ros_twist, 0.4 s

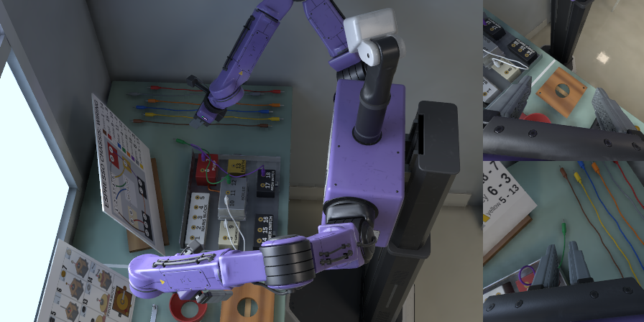R 522 -204 146, 50 -11 -86, -23 -97 -1, 19. L 361 323 249, -59 -39 -71, -55 83 0, 94. Base. Camera 164 906 1624, 11 -55 -83, -99 -15 -3

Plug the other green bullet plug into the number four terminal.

right_twist: {linear: {x: 0.092, y: -0.018, z: -0.079}, angular: {x: -0.08, y: -0.41, z: 0.19}}
right_gripper: {position: 0.026}
left_twist: {linear: {x: 0.000, y: 0.000, z: 0.000}, angular: {x: 0.00, y: 0.00, z: 0.00}}
left_gripper: {position: 0.094}
cmd_vel: {linear: {x: 0.000, y: 0.000}, angular: {z: 0.000}}
